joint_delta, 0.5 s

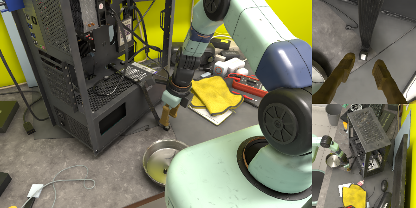R joints 3 59 97 20 16 -53, 404 6 58, 15 9 -98, 52 -85 0, 32. Torso joints 757. Camera -61 265 564, 69 -32 -65, -39 -92 3

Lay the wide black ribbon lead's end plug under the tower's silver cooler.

R499587422526501418495
